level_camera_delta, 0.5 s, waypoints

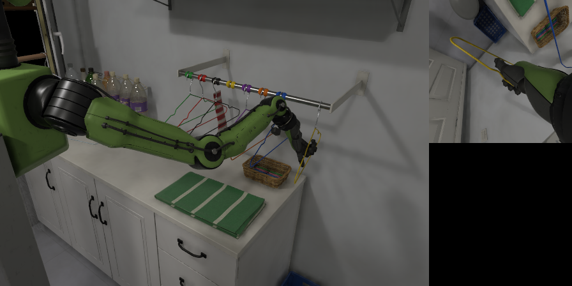R 361 497 924, 92 22 -32, -2 85 53, 0, tips 64 96 79, 22 57 86, 5 58 91, -12 55 85. Base. Camera 1733, 1 46 89, 100 -2 0

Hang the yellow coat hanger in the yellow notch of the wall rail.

R487488506503505506500t500500500i500500500m500500500r500500500 B500500500
